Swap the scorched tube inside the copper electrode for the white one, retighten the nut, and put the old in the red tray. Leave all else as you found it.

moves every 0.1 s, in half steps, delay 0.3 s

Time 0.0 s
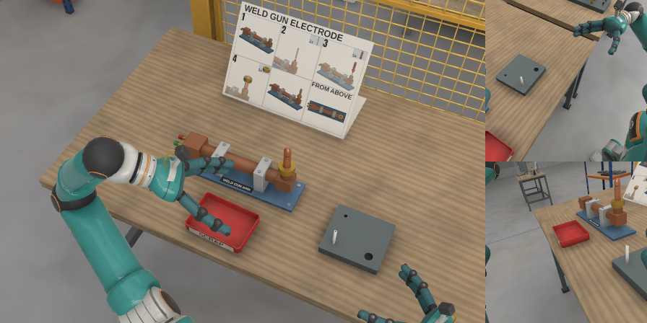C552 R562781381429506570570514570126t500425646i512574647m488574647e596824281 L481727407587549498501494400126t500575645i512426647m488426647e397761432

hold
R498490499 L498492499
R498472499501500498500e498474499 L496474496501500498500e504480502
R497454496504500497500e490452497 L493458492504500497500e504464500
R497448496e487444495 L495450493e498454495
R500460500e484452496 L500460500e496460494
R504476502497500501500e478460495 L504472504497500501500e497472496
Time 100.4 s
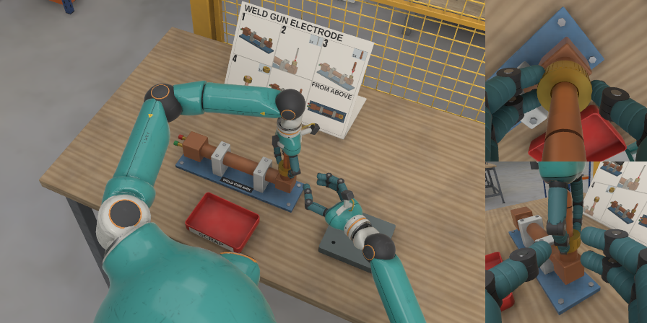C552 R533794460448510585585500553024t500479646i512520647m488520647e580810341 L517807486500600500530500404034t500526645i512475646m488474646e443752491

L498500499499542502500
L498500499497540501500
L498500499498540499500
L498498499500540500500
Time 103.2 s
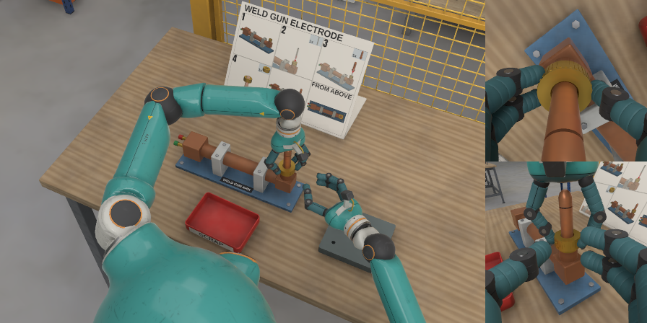C552 R533794460448510585585500553024t500479646i512520647m488520647e580810341 L517808485500600500410500456034t500526645i512475646m488474646e443755491

hold
L498498499500502500500
L498498499500504500500
L500500500500508500500
L500500500500522500500
L498498499500534500500
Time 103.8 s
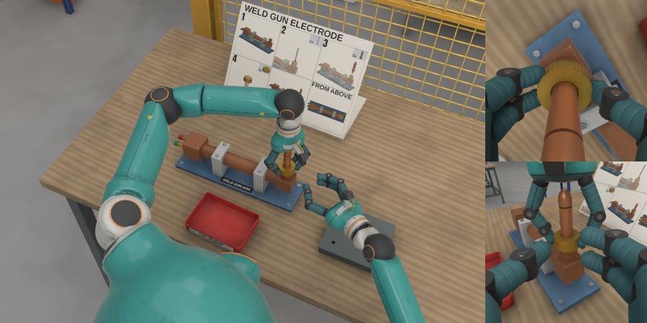C552 R533794460448510585585500553024t500479646i512520647m488520647e580810341 L517808485500600500410500457034t500526645i512475646m488474646e442755491

L498498499499524502500
L500500500499510502500
L501500498500504500500
hold
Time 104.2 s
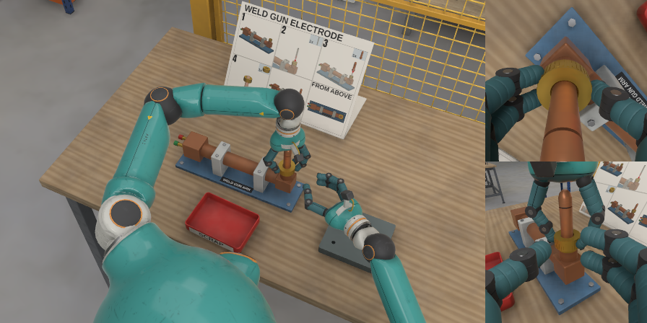C552 R533794460448510585585500553024t500479646i512520647m488520647e580810341 L517808486500600500404500472035t500526645i512474646m488475646e442755491

Lt500483494i500514496m500514496
Lt500494499i500505499m500505499
L499498497t500501500i500499500m500499500
Lt500502500i500498500m500498500
Lt500503500i500497500m500497500
Lt500504500i500496500m500497500
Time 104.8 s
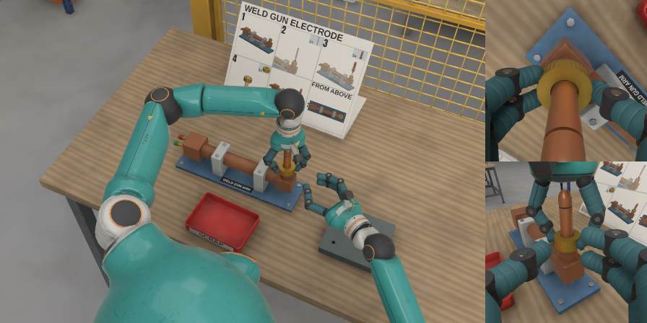C552 R533794460448510585585500553024t500479646i512520647m488520647e580810341 L517808486500600500404500473035t500527645i512474646m488475646e443755491

L500500500t500508500i500492500m500491500
Li500494500m500491500
Lm500494500
Li500498500m500498500
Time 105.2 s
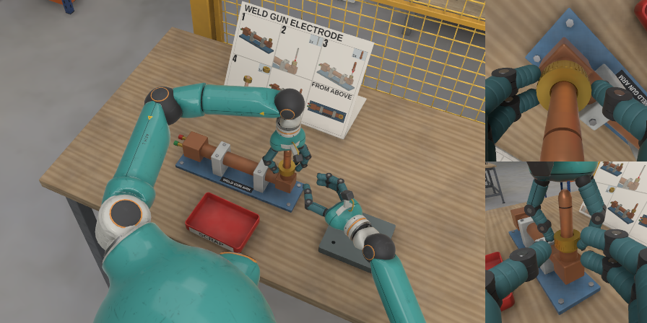C552 R533794460448510585585500553024t500479646i512520647m488520647e580810341 L517807485500600500403500474042t500530645i512471646m488471647e443755491

hold
hold
L500496500
L500476500500492500500
R503502499 L500454500500482500500
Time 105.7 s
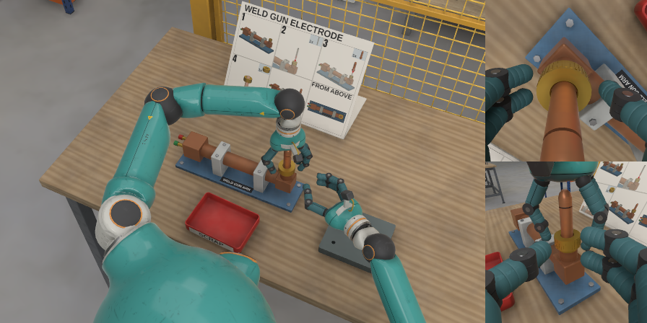C552 R533794460448510585585500553024t500479646i512520647m488520647e580810341 L517807485500600500403500474055t500537645i512465646m488463647e443755491

R515512496 L502430501500474500500
R531526491498500499500 L499412502500468500500
R549538487 L494408504501466498500
R562548484496502498500 L486420506501466494500
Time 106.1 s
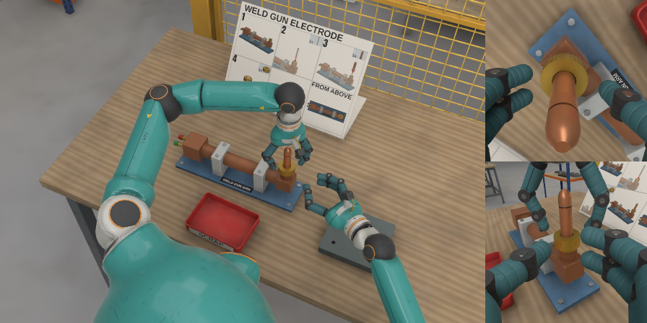C552 R533794460448510585585500553024t500479646i512520647m488520647e580810341 L517800485500600500406500465056t500537645i512464646m488463647e443753491

R569554483496502498500 L466448514501472485500
R570556481496502498500 L446474522501478476500
R564554483496500498500 L435490528501480471500
R559546485496500498500 L433490527502480470500e375494495
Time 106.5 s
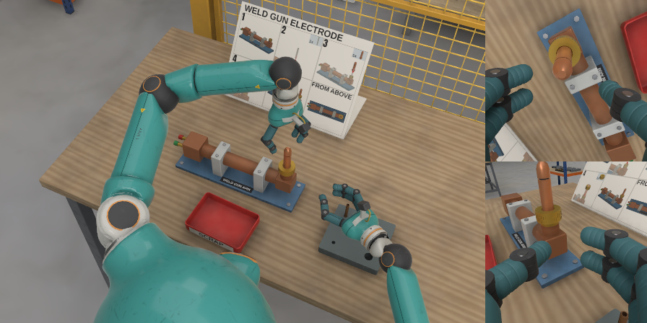C552 R545803457449513585585500552024t500479646i512520647m488520647e579813335 L515782486505600501418504443056t500537645i512464646m488463647e442744490

R547536488 L434492525502480470500
R531524491498502499500 L434492525502480470500
R515514496 L433494527501480471500
L433492527501480471500
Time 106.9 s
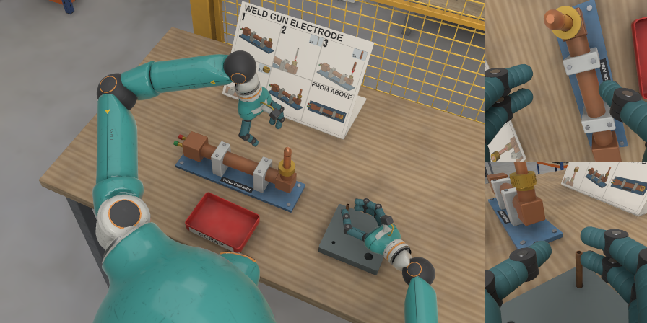C552 R559814454449515585586500552024t500479646i512520647m488520647e576817331 L501779492526596505431522431056t500537645i512464646m488463647e417743491

L436492526502480470500
L436492526502480470500
L436494526502480470500
L436494526502480470500
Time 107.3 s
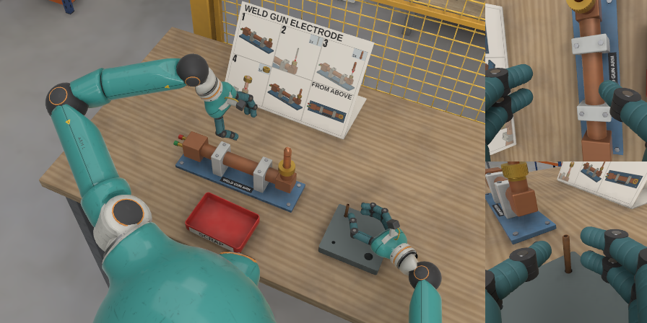C552 R562817453449515585586500551024t500479646i512520647m488520647e575817330 L486777498546588513450538422056t500537645i512464646m488463647e390741482

L438494525502482470500
L443494525503482472500e452474418
L456494520502486479500
L470496514501490485500
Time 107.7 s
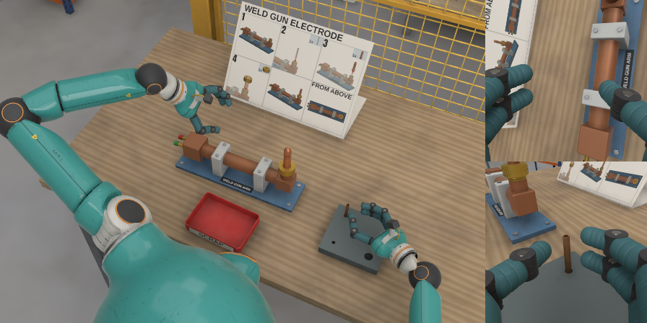C552 R562817453450516585586500551024t500479646i512520647m488520647e575817330 L470775504564573524475550417056t500537645i512464646m488463647e367729456

L485498508
hold
L500500500500500500500
hold
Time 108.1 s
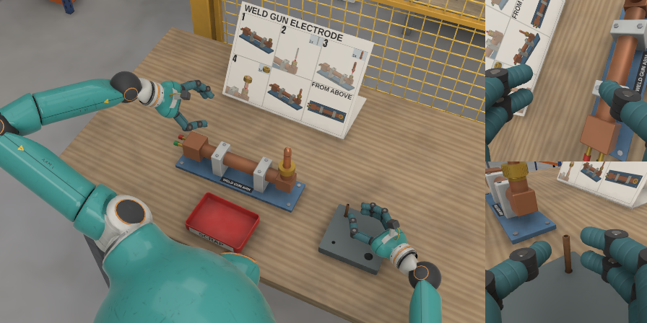C552 R562817453450516585586500551024t500479646i512520647m488520647e575817330 L463774508570564531488553416056t500537645i512464646m488463647e362727447

R499502502
R493514510
R488526519
R485528526501500498500
R483522529
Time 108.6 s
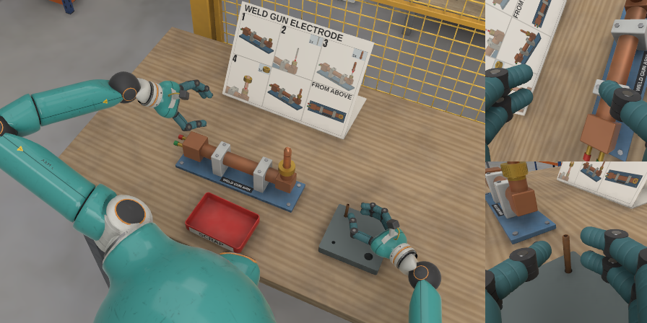C552 R562817453450516585586500551024t500479646i512520647m488520647e575818330 L463774507570564531488554416056t500537645i512464646m488463647e362727447

R484514528
R487508522
R491504513
hold
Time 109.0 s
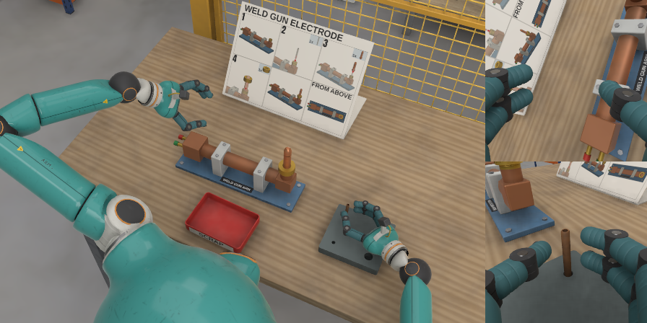C552 R558823460450516585586499551024t500479646i512520647m488520647e572821337 L463774508570564531488553416056t500537645i512464646m488463647e362727447

R500500500
hold
Rt500504500i500496500m500496500
Rt500505500i500495500m500495500
Rt500505500m500495500
Rt500505500i500495500m500495500
